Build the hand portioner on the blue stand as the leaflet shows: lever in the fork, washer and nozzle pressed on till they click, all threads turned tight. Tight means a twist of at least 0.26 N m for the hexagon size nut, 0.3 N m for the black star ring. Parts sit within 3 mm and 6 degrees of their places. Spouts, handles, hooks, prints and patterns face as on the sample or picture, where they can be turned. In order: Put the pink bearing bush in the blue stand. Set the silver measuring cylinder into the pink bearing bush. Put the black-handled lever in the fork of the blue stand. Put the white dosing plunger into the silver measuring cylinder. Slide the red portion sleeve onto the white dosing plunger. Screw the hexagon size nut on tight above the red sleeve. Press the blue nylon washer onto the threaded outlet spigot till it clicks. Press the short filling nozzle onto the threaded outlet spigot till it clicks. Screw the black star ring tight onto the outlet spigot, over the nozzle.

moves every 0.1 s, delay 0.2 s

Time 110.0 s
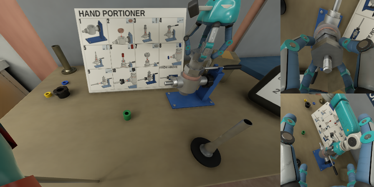C544 R553458272437553557573515567126t500427623i572500623m500572623r428500623e632475209 L551530324500600500406500535057t500535623i536500624m500464623r464500623e478479319 E530543

L500499499500501500500t500501500i494500500m500505500r505500500
L500499500500503500500t500501500i499500500m500501500r505500500
L500499499500515500500t500497499i495500498m500504499r504500499
L499499499500530500500t500490497i487500495m500512496r511500496
L499499499500542500500t500484495i479500492m500519493r518500493
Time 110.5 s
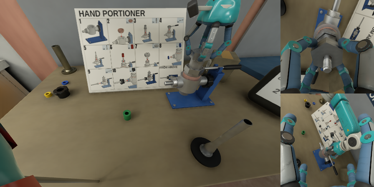C543 R553458272437553557573515567126t500427623i572500623m500572623r428500623e632475209 L551530324500600500408500540053t500535623i533500624m500468624r469500624e478479319 E530543

L500498499500549500500t500484495i478500492m500521492r520500492
L500498499500551500500
L500498499500552500500t500486496m500520493e498500500
L500498499500553500500
L500498499500553500500
